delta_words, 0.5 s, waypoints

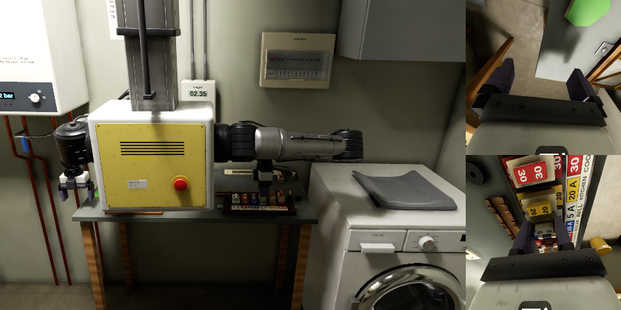R 143 630 1173, 0 100 0, 2 0 -100, 38. L -612 643 1120, 0 100 0, 100 0 6, 94. Base. Camera 698, 1 37 93, 100 -2 0

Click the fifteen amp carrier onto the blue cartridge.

R up 22 away 13 tipaway 0 L right 0 B500500500
